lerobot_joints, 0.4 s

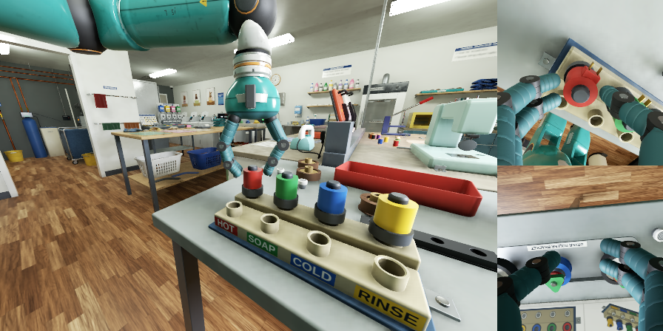R joints 120 89 -110 112 110 -78 -59, 405 -336 143, 1 0 -100, -15 99 -1, 40, tips 0 -29 146, 12 28 147, -12 28 146. L joints 81 83 -65 122 -81 87 9, 377 276 99, 0 -1 -100, 66 -75 1, 39, tips 0 29 145, 12 -28 146, -12 -27 146. Torso joints 484. Base. Camera 172 68 187, 66 70 -28, 73 -68 0
{"right_j1.pos": 119.9, "right_j2.pos": 88.7, "right_j3.pos": -109.8, "right_j4.pos": 111.7, "right_j5.pos": 109.6, "right_j6.pos": -77.6, "right_j7.pos": -58.9, "right_grip.pos": 32, "right_thumb_x.pos": 0.0, "right_thumb_y.pos": -28.8, "right_thumb_z.pos": 145.5, "right_index_x.pos": 11.5, "right_index_y.pos": 28.3, "right_index_z.pos": 146.8, "right_middle_x.pos": -11.5, "right_middle_y.pos": 27.8, "right_middle_z.pos": 146.3, "left_j1.pos": 80.8, "left_j2.pos": 83.2, "left_j3.pos": -65.4, "left_j4.pos": 121.5, "left_j5.pos": -81.1, "left_j6.pos": 86.7, "left_j7.pos": 8.6, "left_grip.pos": 31, "left_thumb_x.pos": 0.0, "left_thumb_y.pos": 28.6, "left_thumb_z.pos": 145.2, "left_index_x.pos": 11.5, "left_index_y.pos": -27.7, "left_index_z.pos": 146.1, "left_middle_x.pos": -11.5, "left_middle_y.pos": -27.2, "left_middle_z.pos": 146.5, "t1.pos": 484.1, "forward.pos": 0.0, "left.pos": 0.0, "turn_left.pos": 0.0}

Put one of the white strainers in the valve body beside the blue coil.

{"right_j1.pos": 120.2, "right_j2.pos": 88.9, "right_j3.pos": -109.7, "right_j4.pos": 111.8, "right_j5.pos": 109.6, "right_j6.pos": -77.9, "right_j7.pos": -58.8, "right_grip.pos": 32, "right_thumb_x.pos": 0.0, "right_thumb_y.pos": -29.1, "right_thumb_z.pos": 145.6, "right_index_x.pos": 11.5, "right_index_y.pos": 28.2, "right_index_z.pos": 146.9, "right_middle_x.pos": -11.5, "right_middle_y.pos": 27.1, "right_middle_z.pos": 146.2, "left_j1.pos": 86.7, "left_j2.pos": 80.6, "left_j3.pos": -64.6, "left_j4.pos": 118.0, "left_j5.pos": -77.3, "left_j6.pos": 91.1, "left_j7.pos": 2.4, "left_grip.pos": 32, "left_thumb_x.pos": 0.0, "left_thumb_y.pos": 28.6, "left_thumb_z.pos": 145.5, "left_index_x.pos": 11.5, "left_index_y.pos": -28.0, "left_index_z.pos": 146.9, "left_middle_x.pos": -11.5, "left_middle_y.pos": -27.0, "left_middle_z.pos": 146.6, "t1.pos": 482.8, "forward.pos": 0.0, "left.pos": -0.1, "turn_left.pos": 0.0}
